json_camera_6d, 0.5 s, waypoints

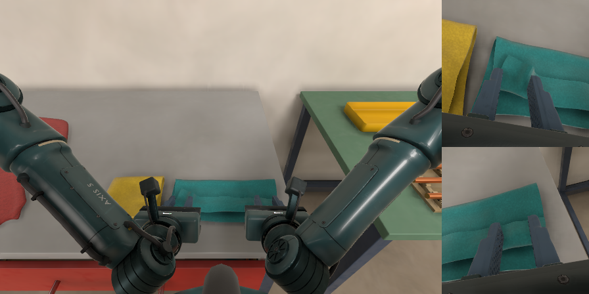R 103 123 479, 3 -15 99, 100 2 -3, 30. L -91 125 480, 3 -15 99, 100 2 -3, 29. Base. Head 0 41. Camera 636, 0 -75 -66
{"right": {"position": [0.103, 0.123, 0.479], "rotation": [0.015, -0.988, -0.155, 0.999, 0.020, -0.027], "gripper": 0.030}, "left": {"position": [-0.091, 0.125, 0.480], "rotation": [0.016, -0.988, -0.152, 0.999, 0.021, -0.032], "gripper": 0.029}, "base": [0.000, 0.000, 0.000], "head": [0.002, 0.720]}

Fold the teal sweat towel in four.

{"right": {"position": [0.140, 0.071, 0.434], "rotation": [0.115, -0.901, 0.418, 0.992, 0.082, -0.097], "gripper": 0.070}, "left": {"position": [-0.156, 0.071, 0.435], "rotation": [0.013, -0.905, 0.425, 1.000, 0.014, -0.001], "gripper": 0.045}, "base": [0.000, 0.000, 0.000], "head": [0.001, 0.721]}
